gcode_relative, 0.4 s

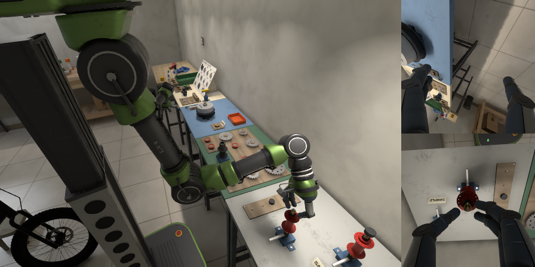R 485 -416 1012, 0 0 -100, 13 99 0, 25, tips 0 -23 145, 12 20 147, -12 17 146. L 377 610 955, 33 34 -88, -94 6 -33, 126, tips 0 75 145, 12 -74 147, -12 -74 147. Camera 61 -650 1620, 33 76 -56, 89 -44 -8

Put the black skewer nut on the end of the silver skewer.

T1 G91 G1 X0.0 Y0.5 Z8.0 A0.0 B0.0 C0.0 S36.3
